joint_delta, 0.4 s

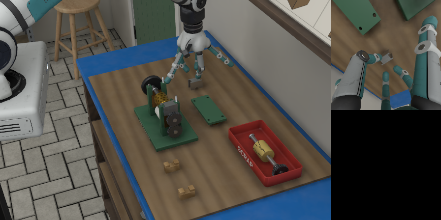R joints -38 65 67 0 49 -65, 588 409 73, 0 0 -100, -22 97 0, 41, tips 0 -29 147, 108 -35 134, 17 23 146, -17 23 147, -113 -37 129. Torso joints 780. Base. Camera 362 -1067 986, 7 81 -58, 99 -12 -6

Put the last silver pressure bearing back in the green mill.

R503538477506487488501t500501500i504499496m500500500r500500500l500500500 B500500500
